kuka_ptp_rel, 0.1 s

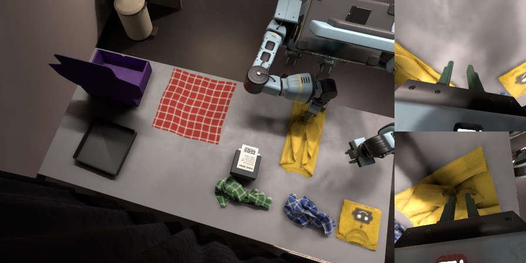R joints 129 13 -92 118 -98 93 -153, 410 -5 834, 22 -4 -97, -95 22 -22, 24. L joints 128 34 -83 85 93 -100 -8, 585 196 897, -1 0 -100, 86 52 -1, 33. Torso joints 291. Base. Camera 1022 -335 2142, -28 -12 -95, -29 96 -4

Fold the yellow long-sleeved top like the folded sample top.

R: PTP_REL {A1 -0.06, A2 0.35, A3 1.12, A4 -0.08, A5 1.96, A6 0.20, A7 1.25}
